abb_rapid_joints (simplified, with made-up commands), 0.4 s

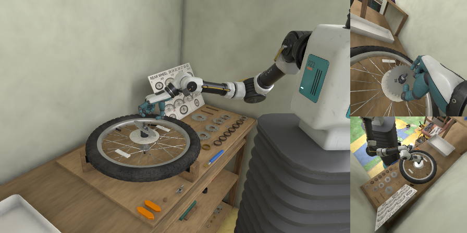R joints -1 45 107 51 -47 -1, 497 -373 980, 27 14 -95, 93 20 30, 31, tips 16 16 107, 16 79 107, 6 44 74, -10 40 66, -22 39 59. Torso joints 444. Base. Camera 484 584 1477, -9 -89 -45, -100 8 4
MoveAbsJ [-0.7,44.7,107.0,50.6,-47.1,-0.6], v10, fine, tool0;
g_MoveTo 30.5;
Set_thumb [15.9,15.6,107.0];
Set_index [15.8,78.7,107.2];
Set_middle [6.4,43.6,74.3];
Set_ring [-9.8,40.1,65.9];
Set_little [-21.6,39.4,59.1];
Set_torso [444.0];
Set_base [0.0,0.0,0.0];

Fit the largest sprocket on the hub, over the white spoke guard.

MoveAbsJ [6.8,47.0,101.2,66.5,-57.6,-23.0], v200, fine, tool0;
g_MoveTo 30.6;
Set_thumb [15.8,15.6,106.9];
Set_index [15.7,78.7,107.2];
Set_middle [6.4,43.9,73.4];
Set_ring [-9.9,40.1,65.8];
Set_little [-21.4,39.5,58.8];
